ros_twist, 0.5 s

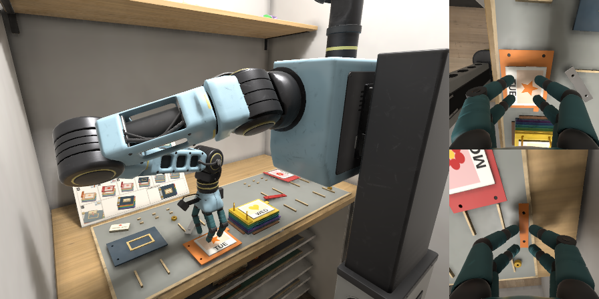R 380 -458 63, 0 0 -100, -12 -99 0, 14, tips 19 -15 131, 19 15 131, -19 15 131, -19 -15 131. L 269 207 70, 0 0 -100, 100 5 0, 30, tips 19 24 131, 19 -23 132, -19 -23 131, -19 23 131. Base. Camera -256 521 501, 78 -55 -29, -58 -81 -1

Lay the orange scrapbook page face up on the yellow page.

right_twist: {linear: {x: 0.000, y: 0.000, z: 0.000}, angular: {x: 0.00, y: 0.00, z: 0.00}}
right_gripper: {position: 0.014}
right_thumb: {thumb_x: 0.000, thumb_y: 0.000, thumb_z: 0.000}
right_index: {index_x: 0.000, index_y: 0.000, index_z: 0.000}
right_middle: {middle_x: 0.000, middle_y: 0.000, middle_z: 0.000}
right_ring: {ring_x: 0.000, ring_y: 0.000, ring_z: 0.000}
left_twist: {linear: {x: 0.004, y: 0.003, z: -0.052}, angular: {x: 0.01, y: -0.01, z: 0.00}}
left_gripper: {position: 0.072}
left_thumb: {thumb_x: 0.000, thumb_y: 0.026, thumb_z: 0.000}
left_index: {index_x: 0.000, index_y: -0.024, index_z: 0.000}
left_middle: {middle_x: 0.000, middle_y: -0.026, middle_z: 0.000}
left_ring: {ring_x: 0.000, ring_y: 0.024, ring_z: 0.000}
cmd_vel: {linear: {x: 0.000, y: 0.000}, angular: {z: 0.000}}
